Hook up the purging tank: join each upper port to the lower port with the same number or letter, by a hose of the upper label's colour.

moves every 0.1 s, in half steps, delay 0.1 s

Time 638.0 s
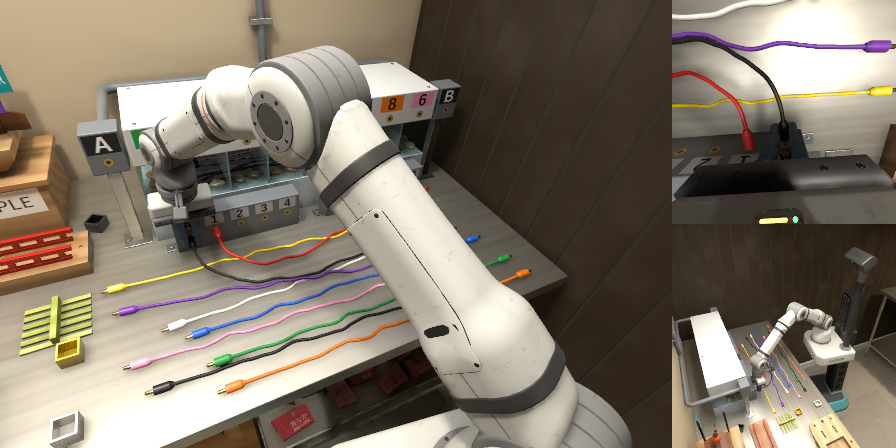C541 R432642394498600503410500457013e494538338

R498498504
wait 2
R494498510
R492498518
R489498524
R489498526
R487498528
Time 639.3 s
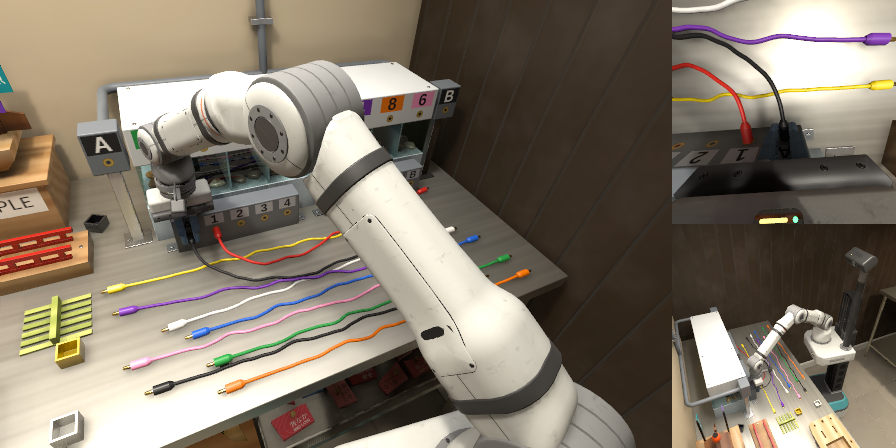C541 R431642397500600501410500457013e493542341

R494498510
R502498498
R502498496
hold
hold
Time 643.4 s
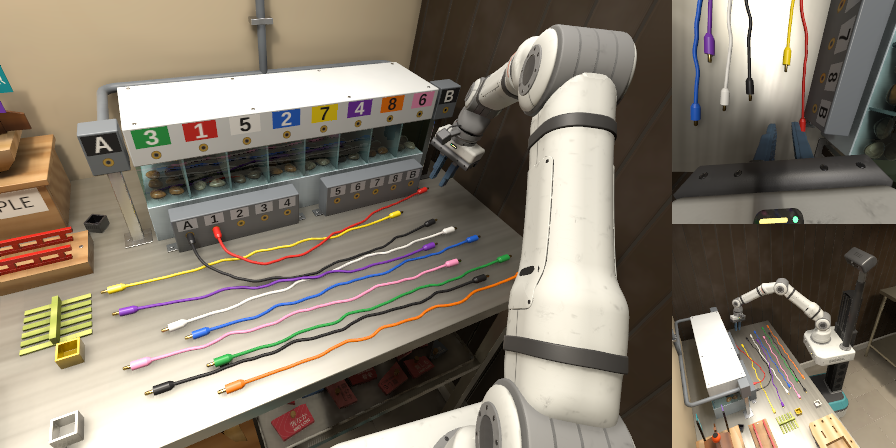C541 R573633454482598512437480575021e569536364

R483544554502510500500
R483530536
R489518520
R494506508502500500500
hold
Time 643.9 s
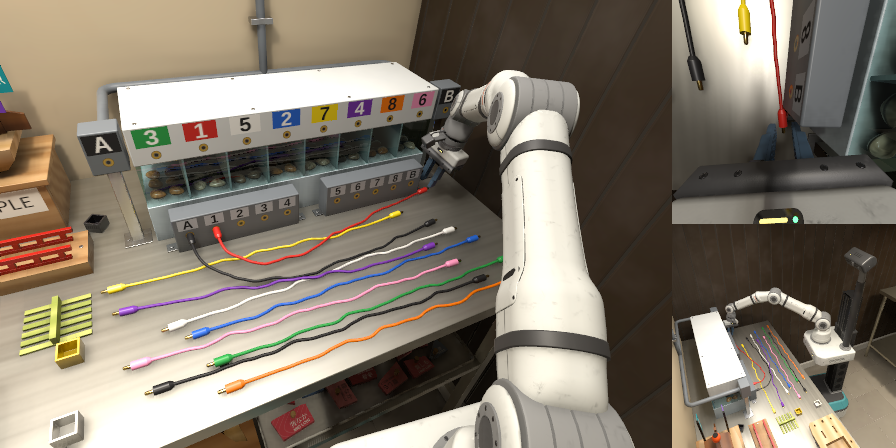C541 R571644467482598513442479579021e569552373

hold
hold
R500514500
R498528500
R498534500
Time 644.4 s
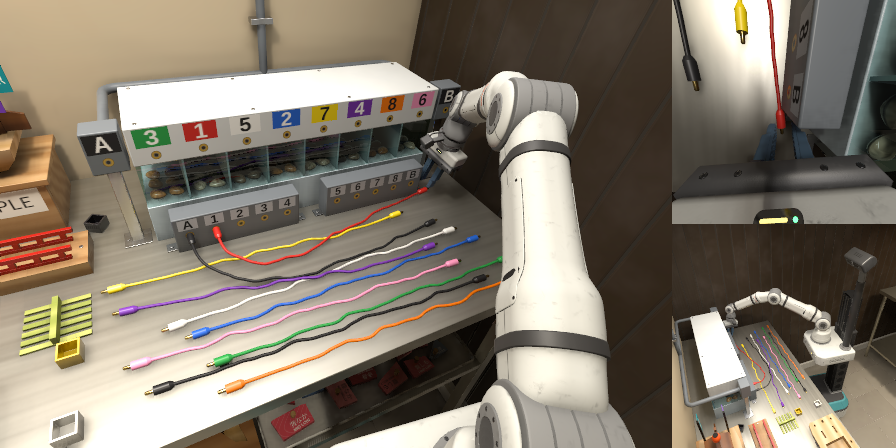C541 R571645467482597514443478579021e569553374

R500528502
R500518500
R500508500
hold
hold
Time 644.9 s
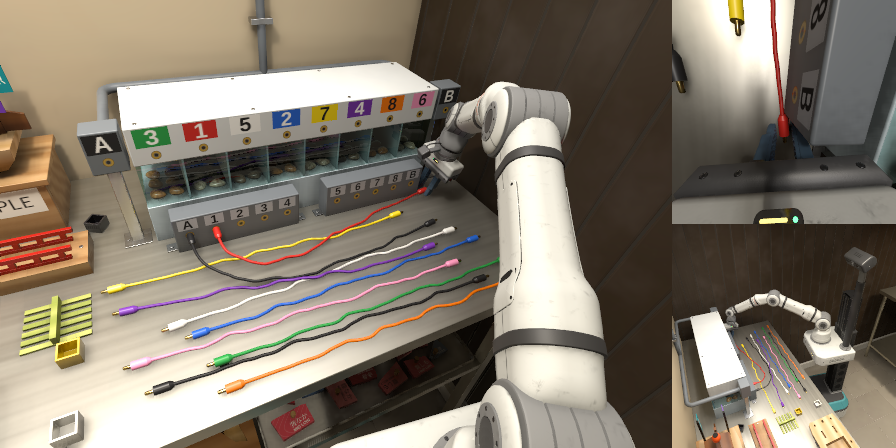C541 R570651468482597514443478579021e569556375

R500500500500500500479
hold
hold
hold
hold
hold
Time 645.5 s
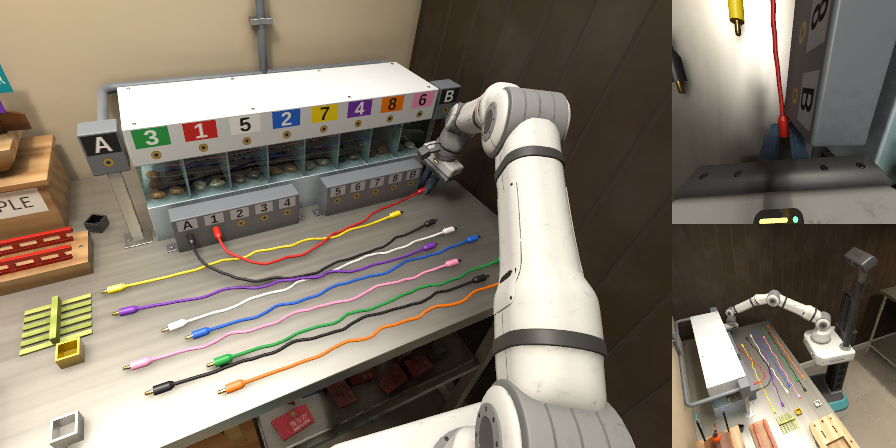C541 R570652468482597514443478579013e569556375

R502492498
R504482496
R506462490500502500500
R510442482500504500500
R519432466500506500500
R533434443500510500500
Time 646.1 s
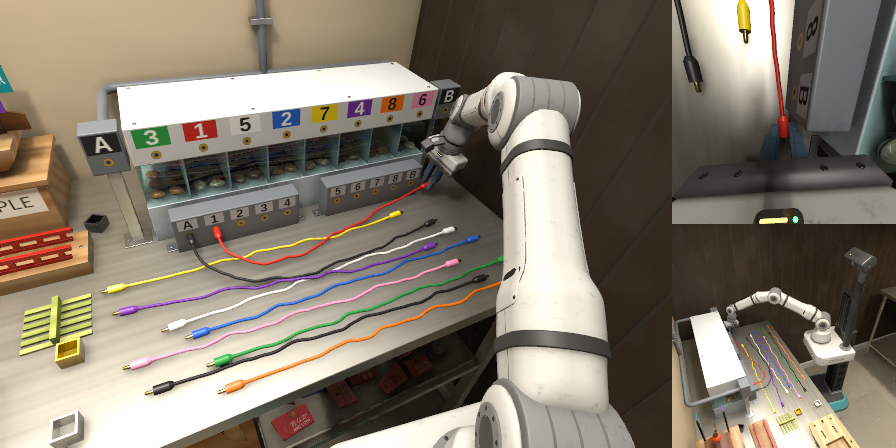C541 R572644466483597514444478580013e569550372

R542458429498512500500
R546496423498512500500
R540532435498510500500
R529554457500508500500
R517560478500506500500
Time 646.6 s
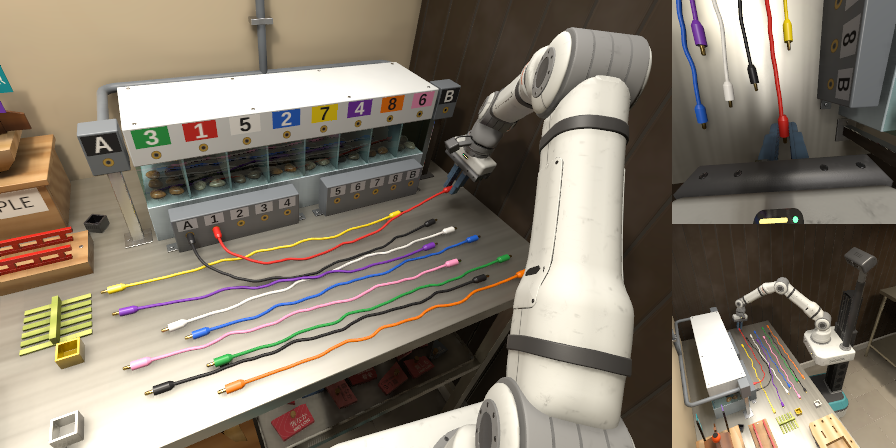C541 R582638448484597516452478585013e574534361

R510554492500504500500
R504540498500502500500
R502528500500502500500
R500514500
R500506500
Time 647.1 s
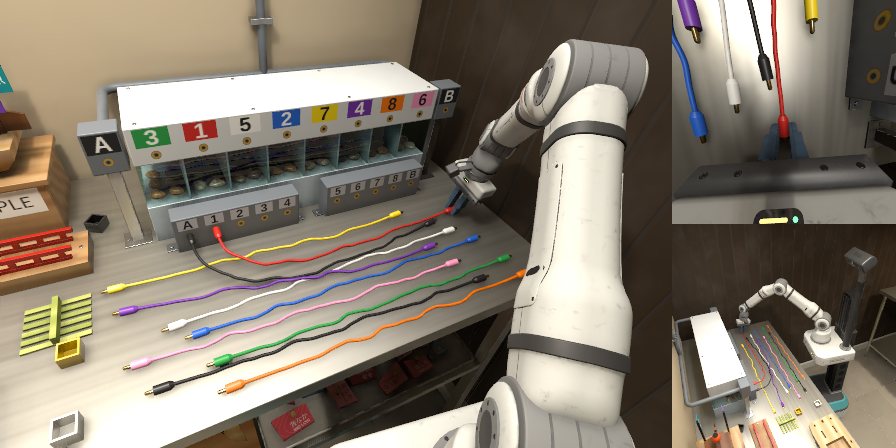C541 R585650446484597516455478587013e576538363

hold
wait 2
R500498500500500500510
R500498500500500500508
hold
R500500500
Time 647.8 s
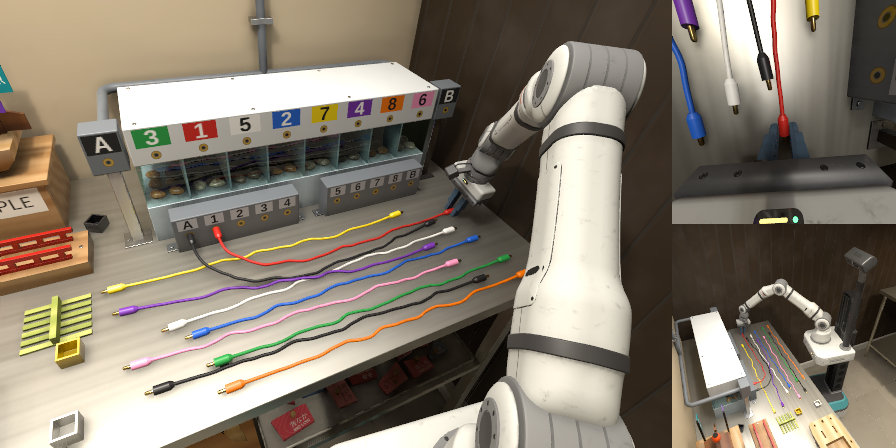C541 R585651446485597516455478587015e576538363

R500492500
R500474500
R492448498
R476422495498498496500
R446422489496496492500
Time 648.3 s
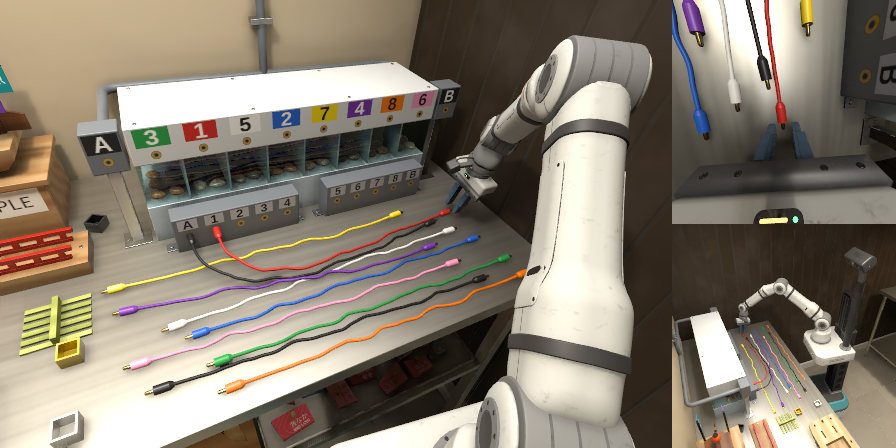C541 R585648446485597516455478587021e575535361

R406448482494496490500
R381484481492496490500
R377512479492496490500
R391530481494496492500
R414536486496496494500
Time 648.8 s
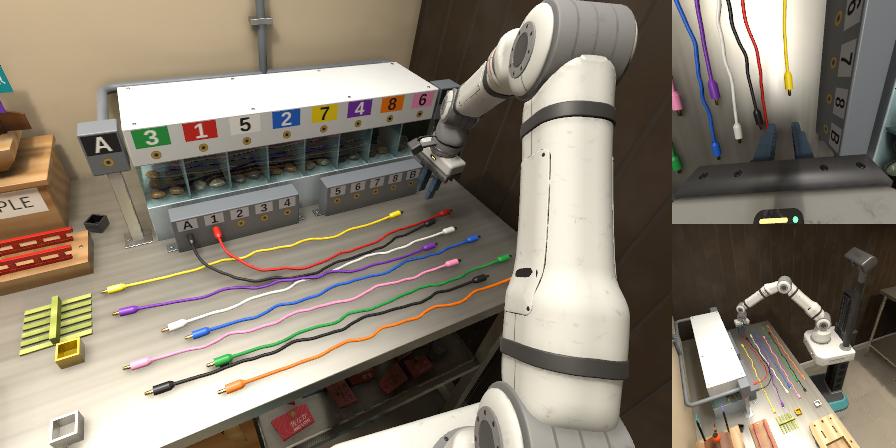C541 R560636441492599511451487586021e560527357

R444536491
R474534495
R492524498500500500500
hold
hold
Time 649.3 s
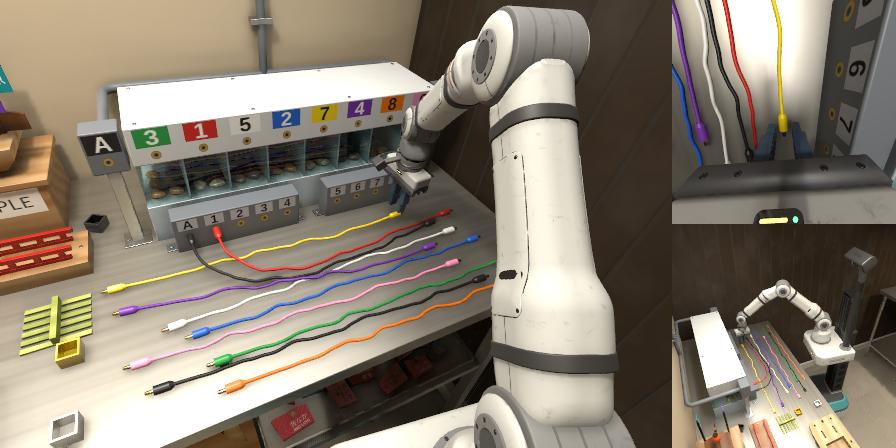C541 R546645439495600508449490585021e552530359

hold
hold
R500514500
R500528500
R500534500
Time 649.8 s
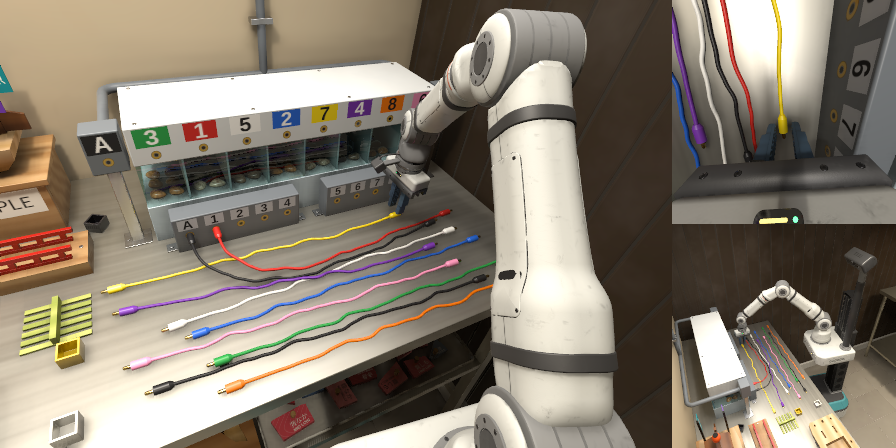C541 R546647439495600509449490585021e552530360

R500528500
R500518498
R500508498500500500479
R500502500
R500500500
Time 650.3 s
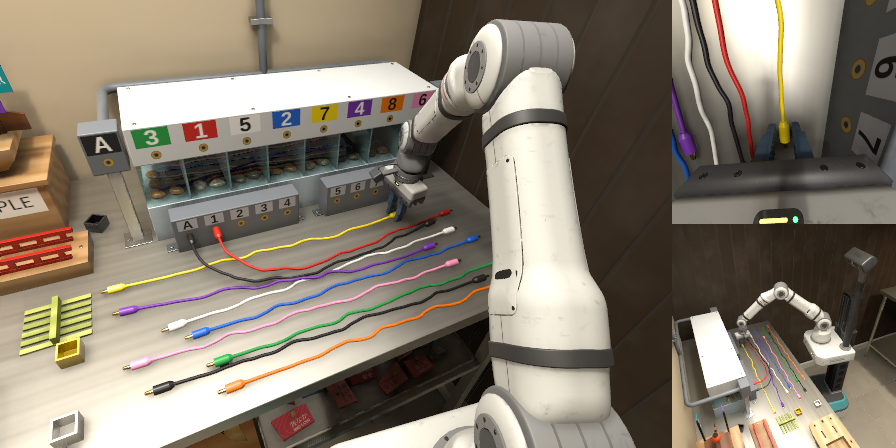C541 R546652439495600508449490585021e552533362

hold
hold
hold
R500498500
R500488500500498500500
R500478498500494500500
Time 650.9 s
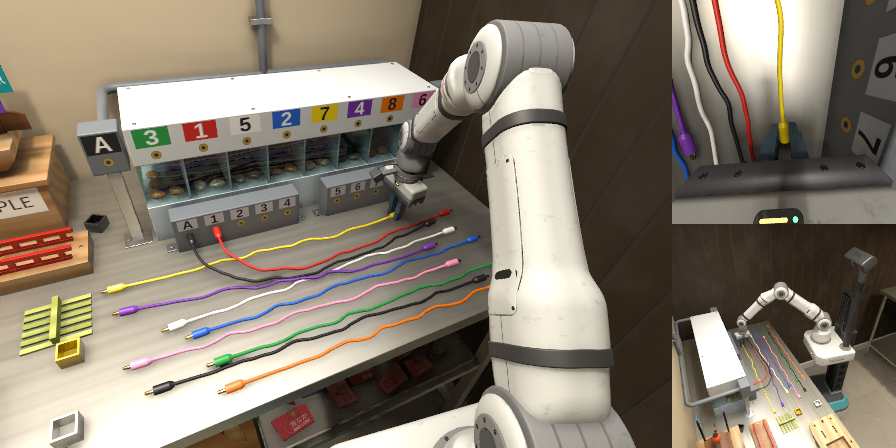C541 R546652439495600508449490585013e552533362

R500472498500478500500
R500470498498460498500
R498470498498448498500
R498470498498440498500
R498472496498438496500
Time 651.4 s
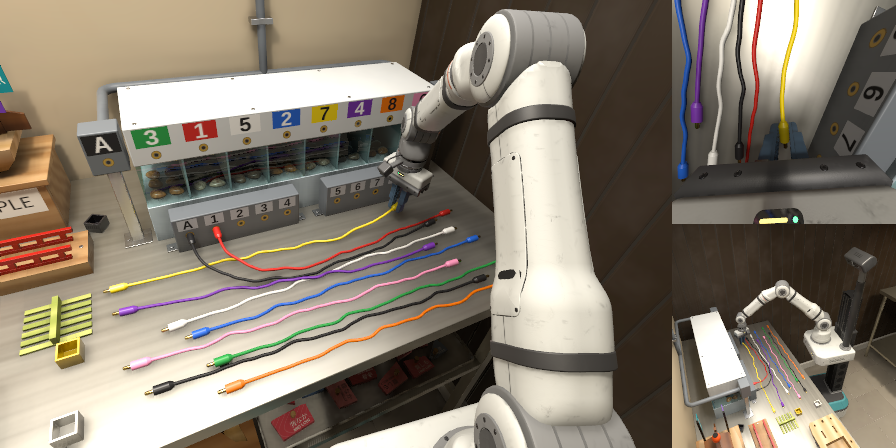C541 R546644438494600506424492564013e552530360

R496474496498436496500
R494476494498436496500
R492478492498436496500
R486486490498436496500
R482496490500438496500
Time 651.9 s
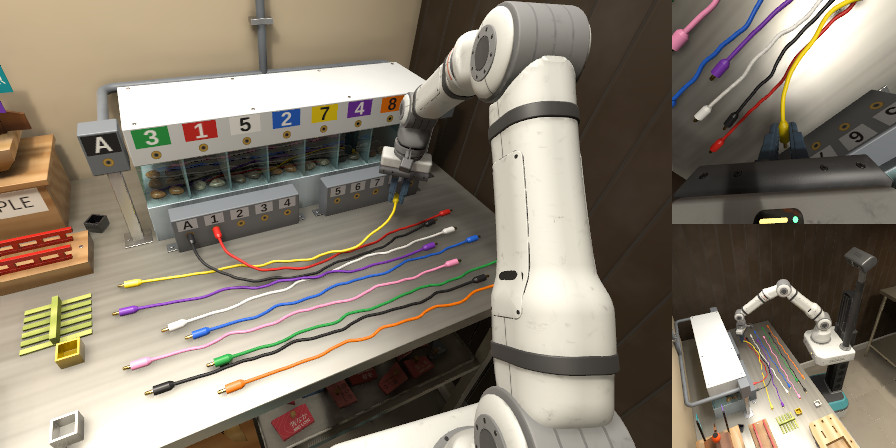C541 R544638437496600502401496516013e551528358

R480506499500440496500
R482514508500446496500
R484518516500456498500
R489516520502468498500
R491514520502482500500
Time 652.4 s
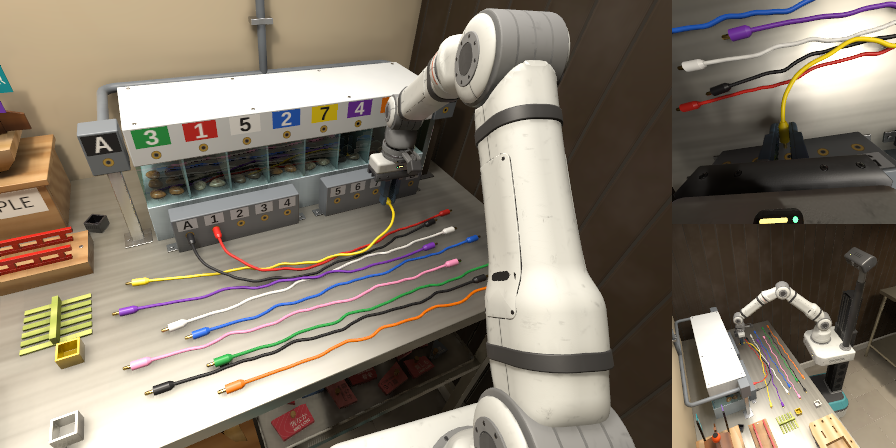C541 R539641438499600500408500462013e548530360

R492512516
R496508510
hold
hold
hold
R500498500
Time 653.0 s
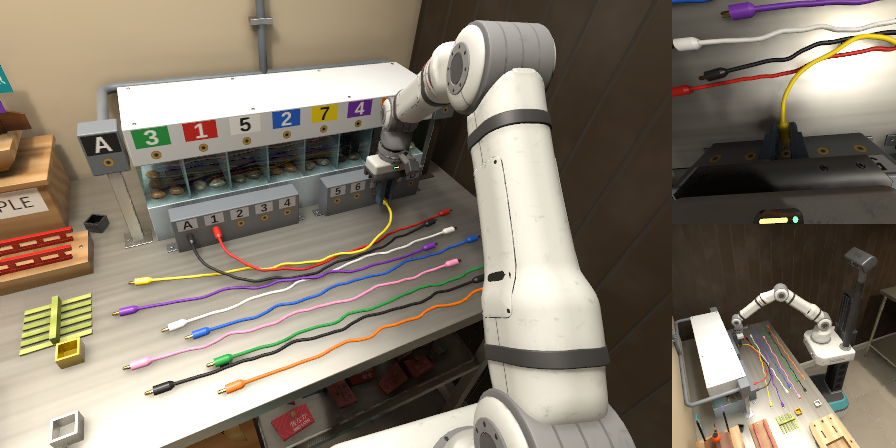C541 R538643441499600501410500457013e547534362

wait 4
R496500504
R494500510498500498500
R492500512
R492500514
R492498516
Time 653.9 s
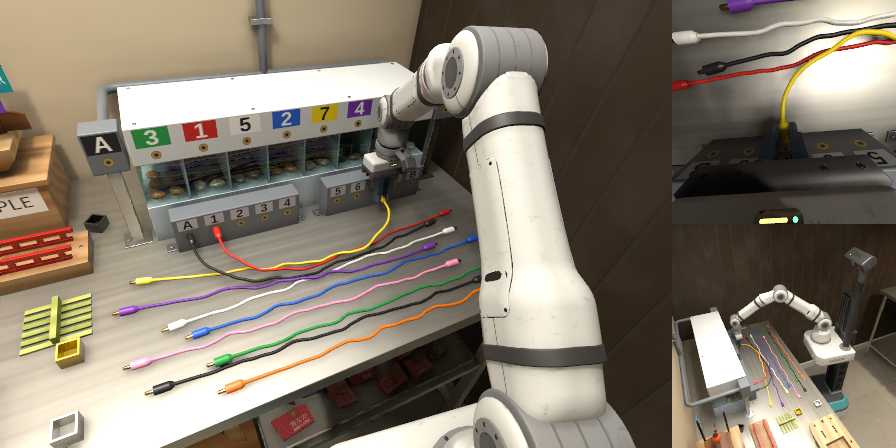C541 R536643443500600500410500457013e546535363

R491498520
R489500526
R487500526
R487500528
R485500532
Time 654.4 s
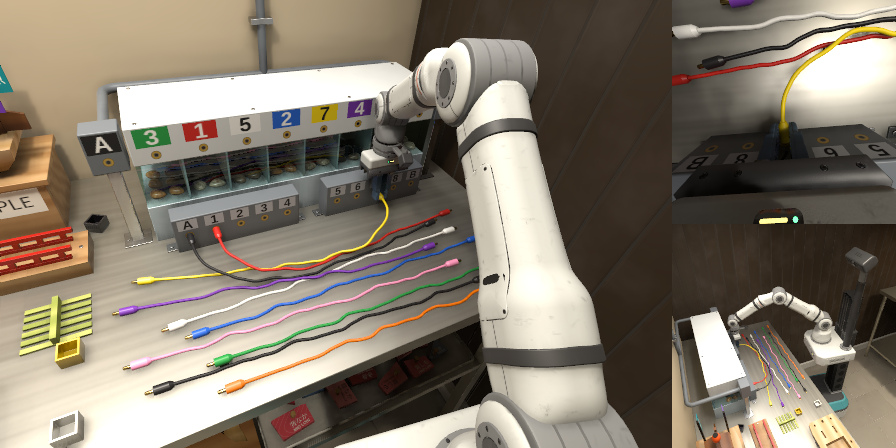C541 R536643445501600497409500457013e545539366

R485502532
hold
R494500510
R500500498
R502500494
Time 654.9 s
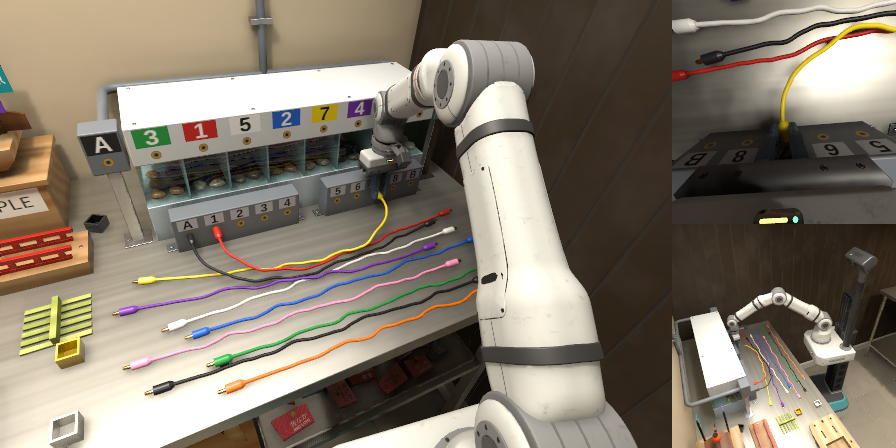C541 R535643446501600499410500457013e545540367

hold
hold
R502498494500500500510
R502498494500500500508
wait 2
R502498498
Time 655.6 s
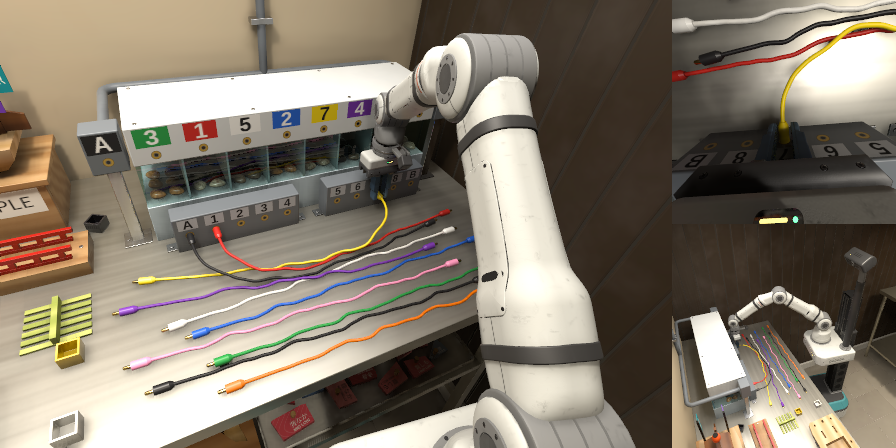C541 R535643446500600501409501457021e545538365

R504486498496500500500
R510470492494502498500
R526464481496520498500
R543466471500538500500
R555476467502554500500
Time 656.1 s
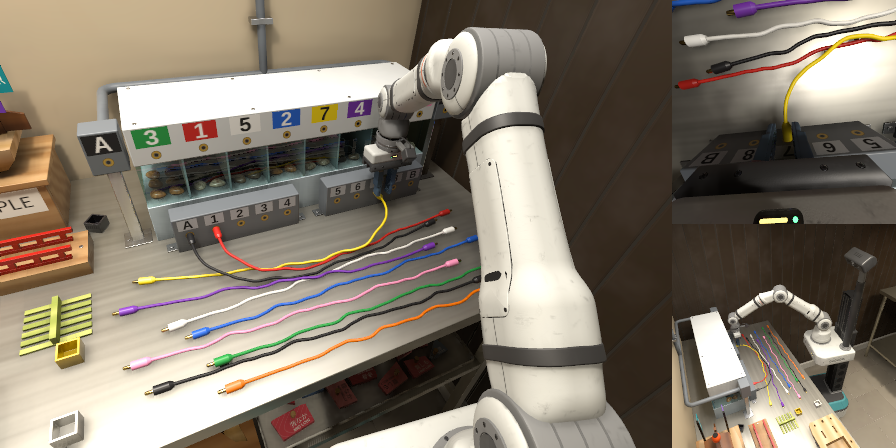C541 R538638444501600498407500463021e547535363

R561488468502562500500
R559498472500566500500
R557502475500568500500
R555506475502568500500
R553508475502566500500
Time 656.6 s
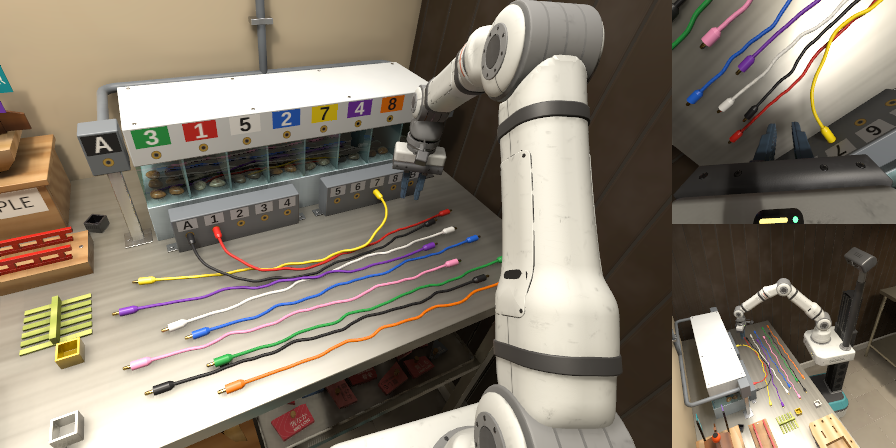C541 R552635437500600499401500513021e555527357

R553508477502566500500
R555512477500566498500
R555514475500564498500
R555518475502560500500
R549522477500550500500
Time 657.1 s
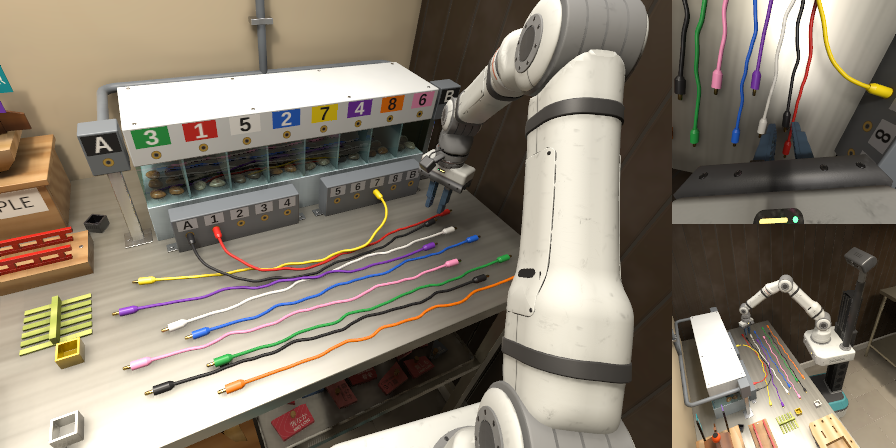C541 R569638430499600501432499573021e562524354

R542526483500538498500
R524528489500524498500
R510524496
R504514498500502500500
hold
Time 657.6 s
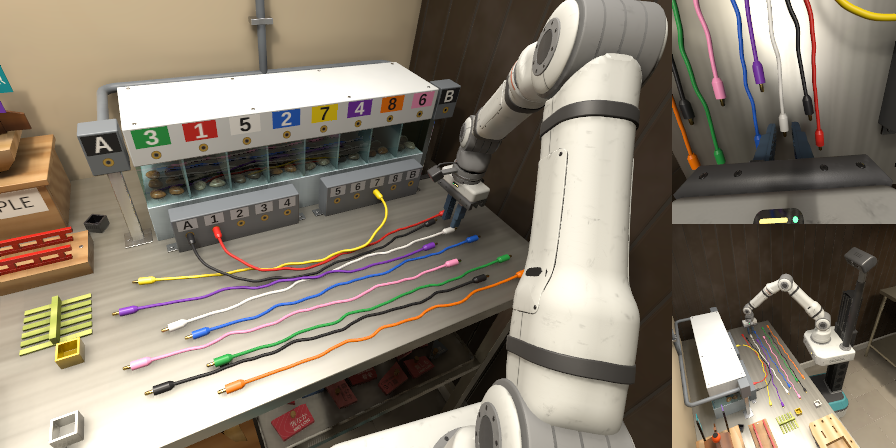C541 R578644426500600501457499590021e567526355

hold
hold
R498512500
R498526500500498500500
R498532500
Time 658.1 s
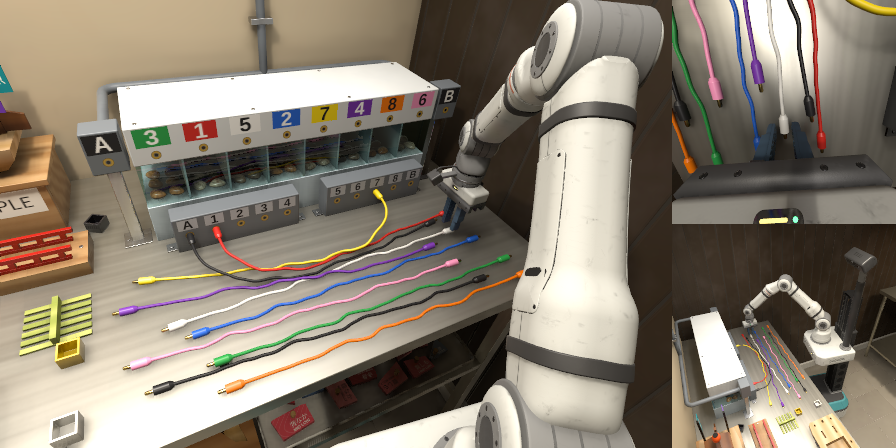C541 R578647426500600501457499590021e567526355

R500528500
R500518498
R500508500500500500479
R500502500
hold
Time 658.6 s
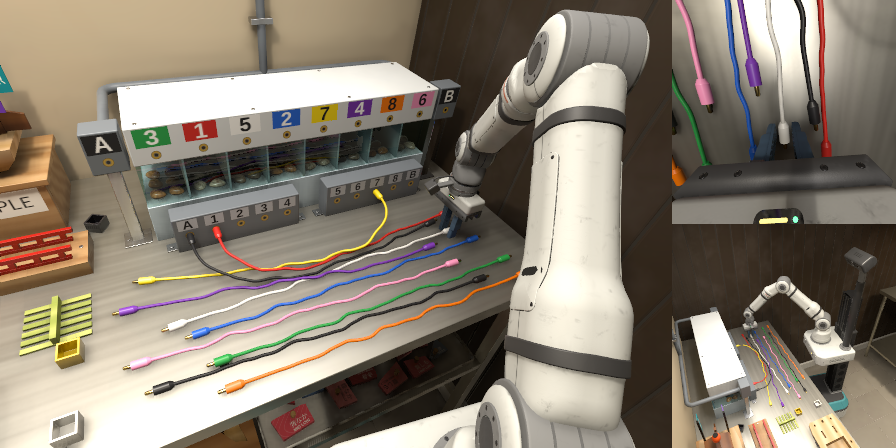C541 R578653426500600501456499590021e567529358

hold
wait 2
R500498500
R496486500500498500500
R490472498500494500500
R474456497500482500500
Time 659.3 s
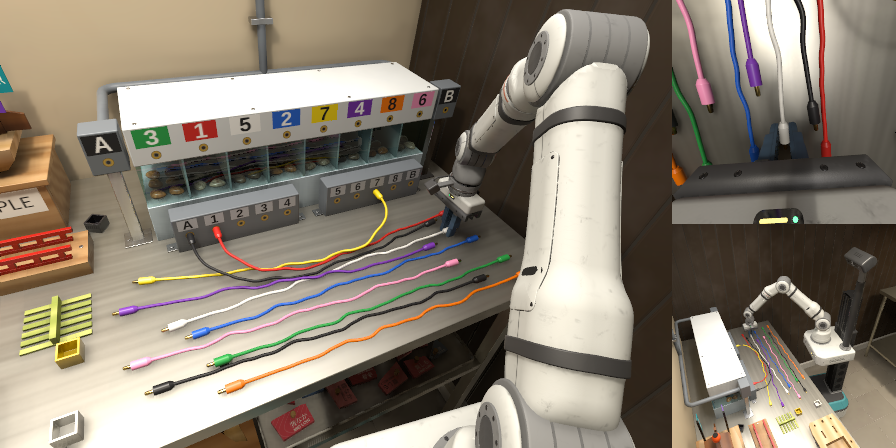C541 R578652426500600501456499590013e567529358

R456448497500468500500
R438452498500454500500
R424464496498446500500
R420478496498442500500
R422486496500440500500
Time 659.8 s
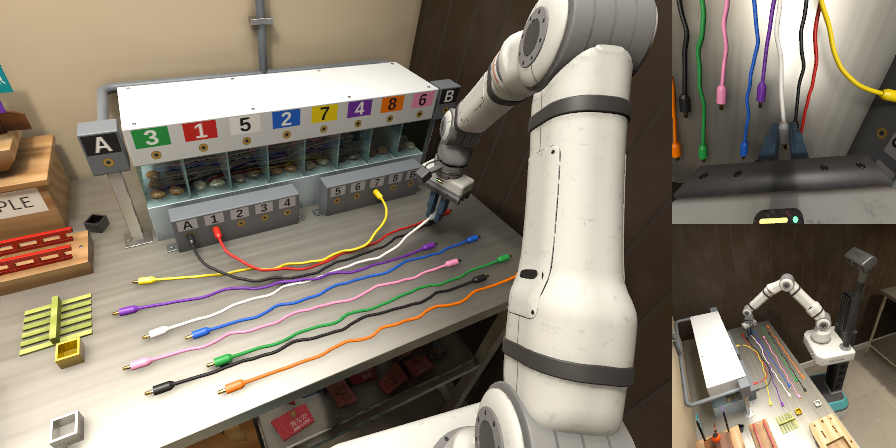C541 R567641425500600501433499574013e560522352

R424492496500440502500
R424494496500440502500
R424498498500440500500
R422500498500440500500
R420502500500442502500
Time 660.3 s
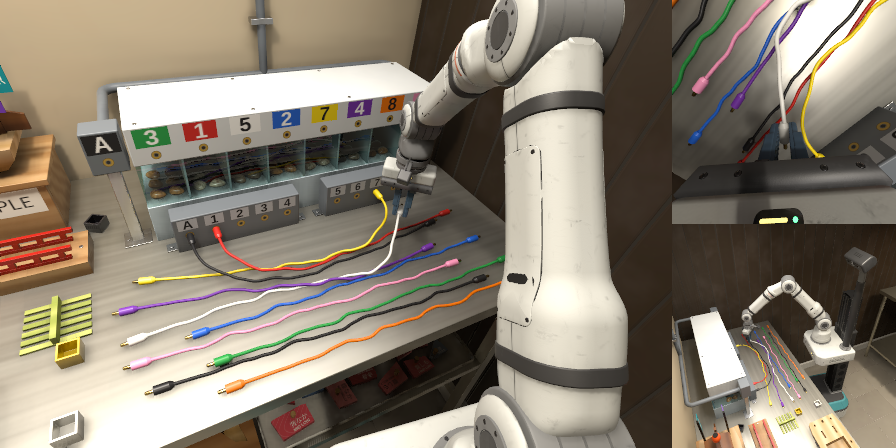C541 R545638424500600501404500526013e550521350

R420504502500442502500
R420508506500446500500
R420510510500452500500
R430514516500462500500
R447516521500472500500
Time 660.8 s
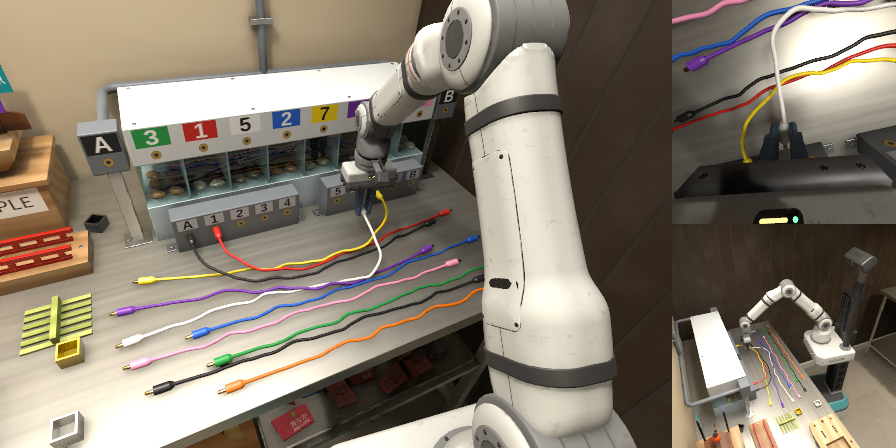C541 R521639425500600501405500469013e539524352

R467516523
R482514518500496502500
R494508510
R500502504
hold
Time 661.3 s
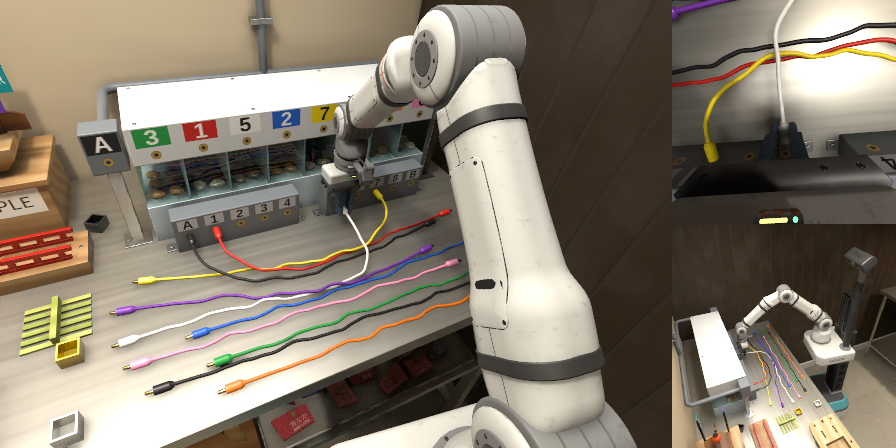C541 R512643429499600501410500457013e534530356

hold
hold
R498498504500500498500
R496498508498500498500
R494500512
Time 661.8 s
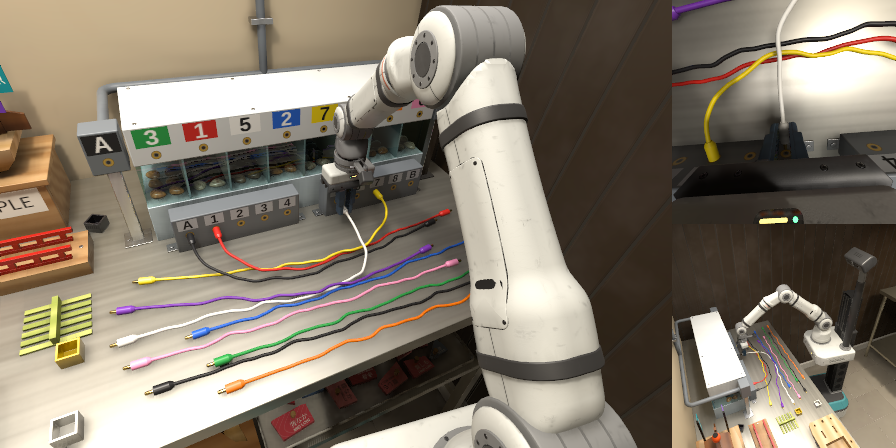C541 R513643430499600501410500457013e534530356

R494500514
R492498516
R491498520
R489500526
R489500528
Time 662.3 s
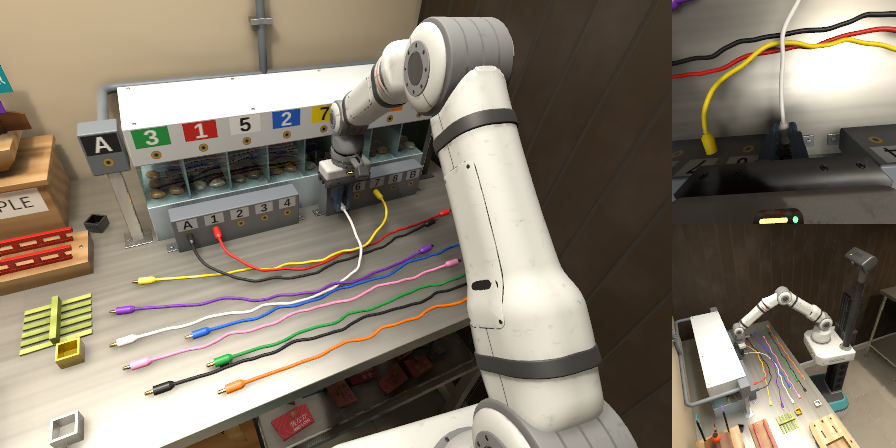C541 R511643433500600499410500457013e533533359

R487500530
R487500532
R485500534
R487500530
R494500512
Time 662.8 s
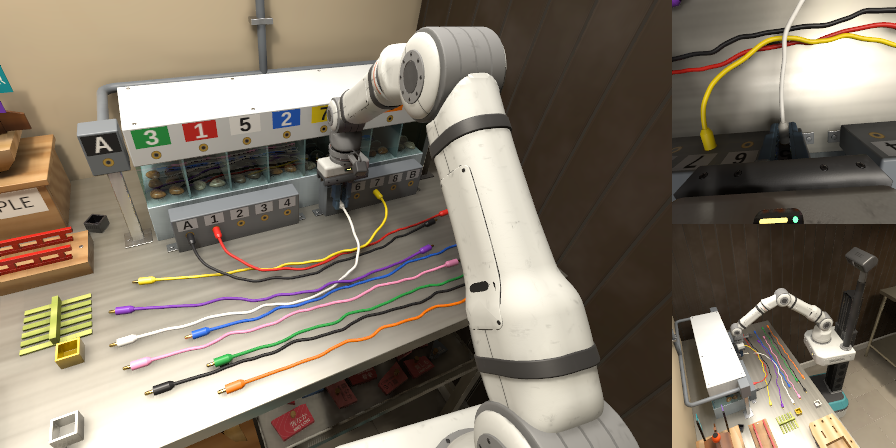C541 R511643434501600496410500457013e532536361

R500500498
R502500496
hold
R502498496
hold
R502498496500498500510
R502498496500498500508
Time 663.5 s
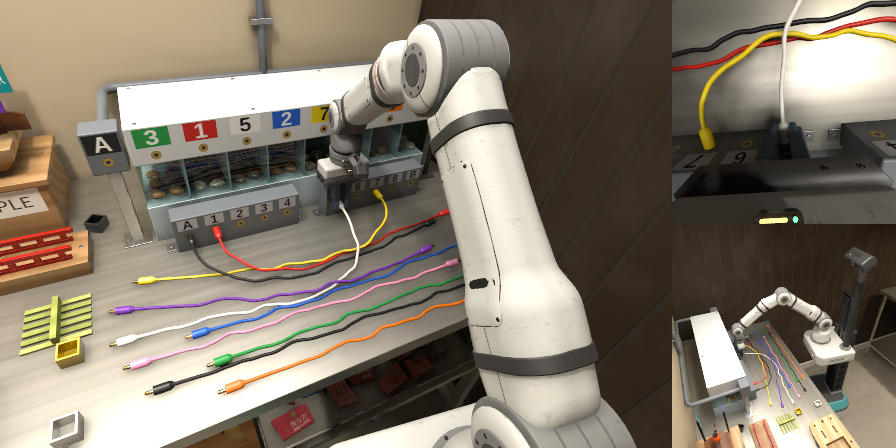C541 R510643434500600500410500457013e533533359

hold
hold
R502496498
R500484494498500498500
R494470484496500498500
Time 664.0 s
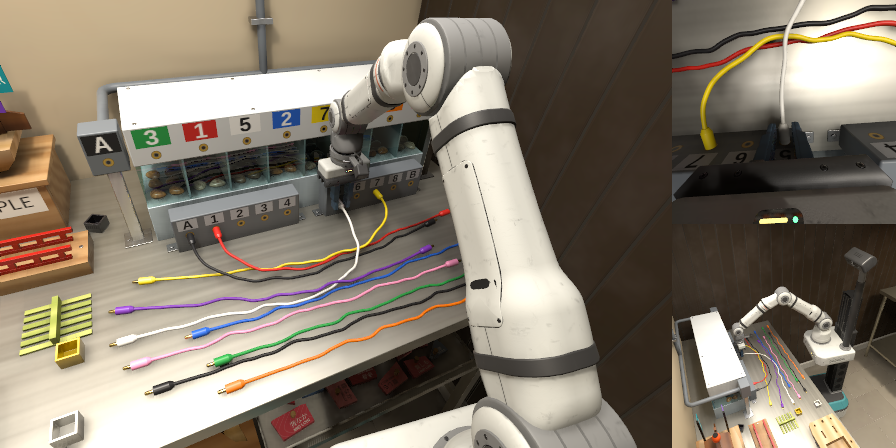C541 R511643434500600500410500456021e533533359

R469462465496492498500
R443462445498482500500
R418472430500474500500
R406486424500470500500
R400498427500466500500
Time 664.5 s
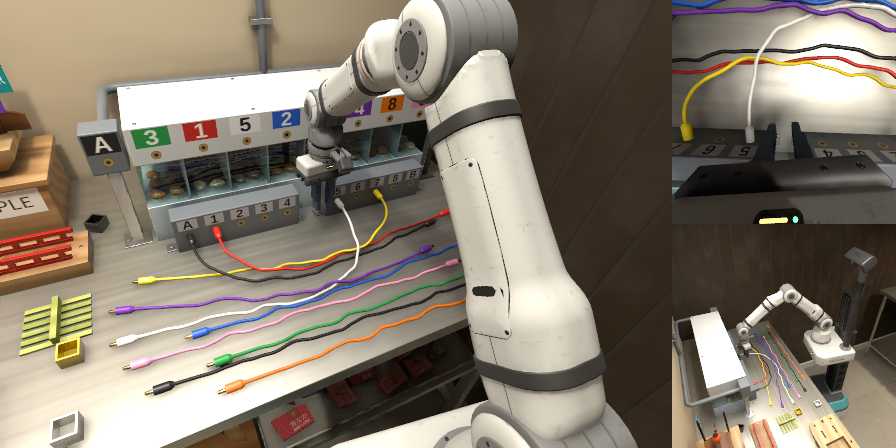C541 R497634420501600498417500444021e529526351

R400502431500462502500
R400504431500460502500
R402504430500458502500
R402506430500458502500
R402506432500458502500
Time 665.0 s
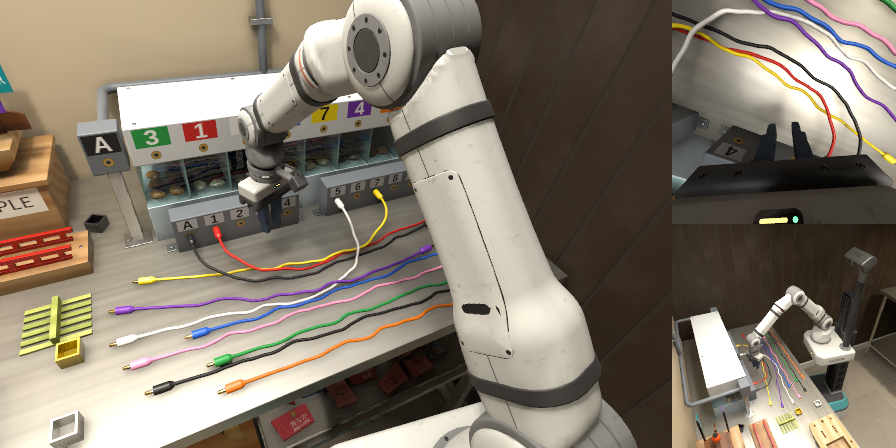C541 R472635403501600499440500420021e516523340

R402506432500456502500
R402504432500456502500
R402504432500458502500
R402504430500460502500
R402506430500460502500
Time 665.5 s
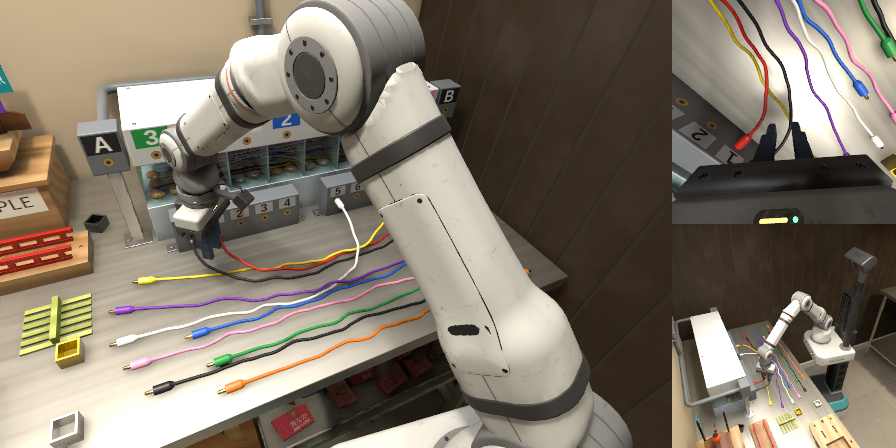C541 R443636382500600500480500402021e503525332

R400508431500462502500
R400512433500466502500
R406516434500470500500
R421518444500476500500
R437522456500482502500
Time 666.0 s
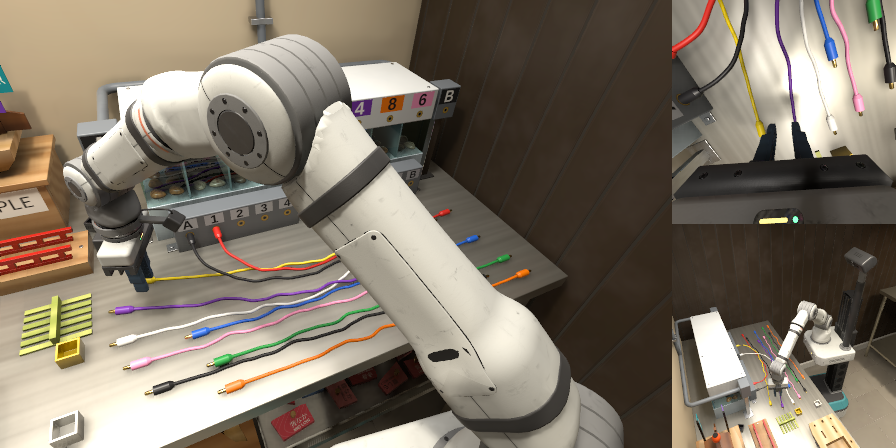C541 R417640363500600501513501401021e488532323

R463526475498490502500
R484526488
R494514496
hold
hold
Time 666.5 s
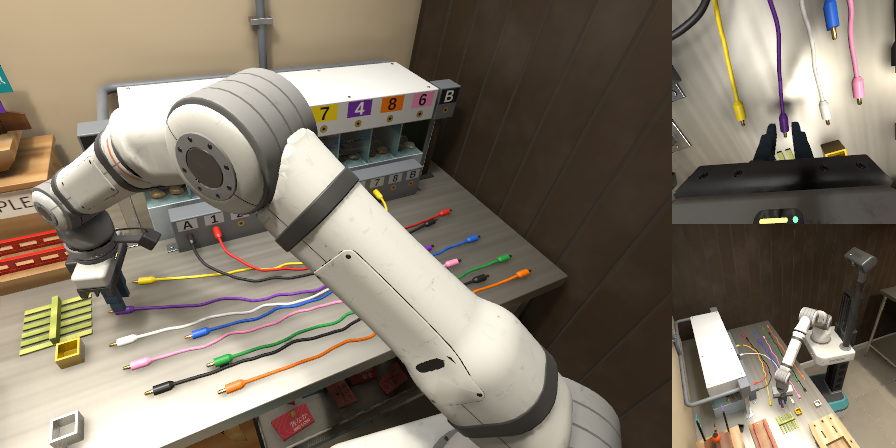C541 R410645358499600500519500402021e482539321

R502500502
hold
hold
R500514500500498500500
R500528500
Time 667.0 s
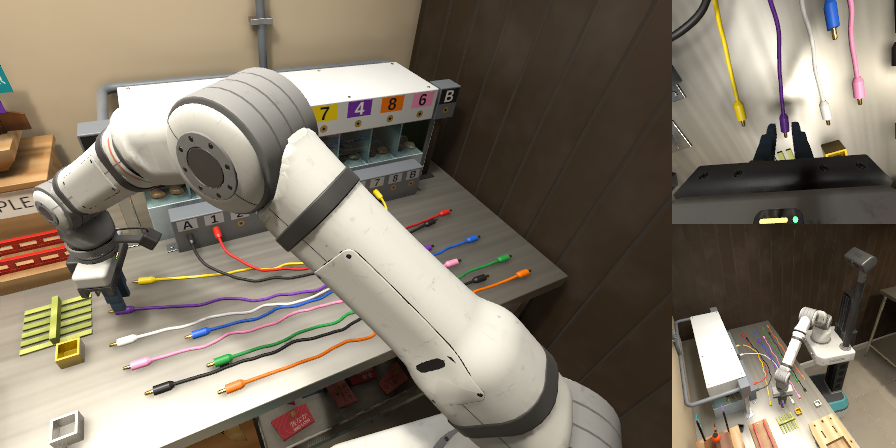C541 R410645358499600500519500402021e482539321

R500532500502498500500
R502528500
R502518498
R500510500500500502479
hold
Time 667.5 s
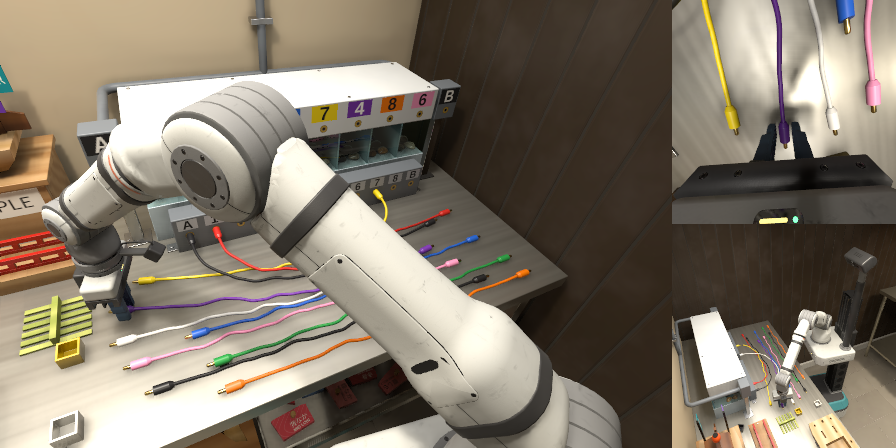C541 R410652358499600501520501402021e480542322

hold
hold
hold
hold
R500496500
R504484504500502498500
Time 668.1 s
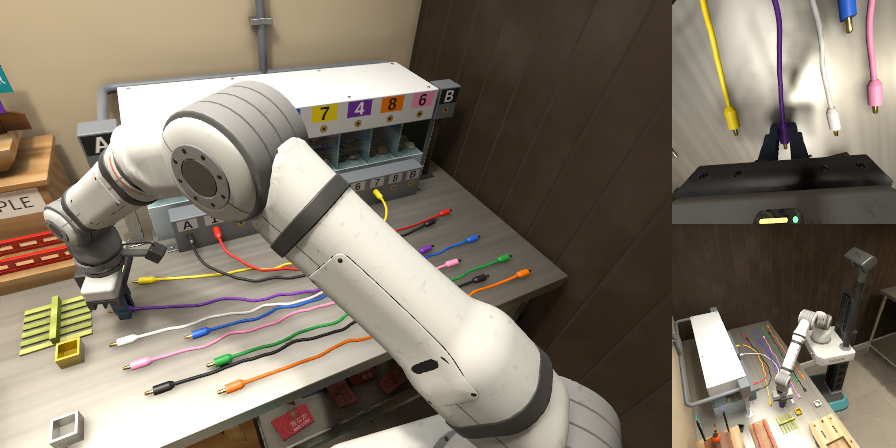C541 R410653358498600501520501402013e480542322

R514468510500506498500
R537450523498516500500
R559444537498526500500
R579450550500536500500
R592466558500544500500
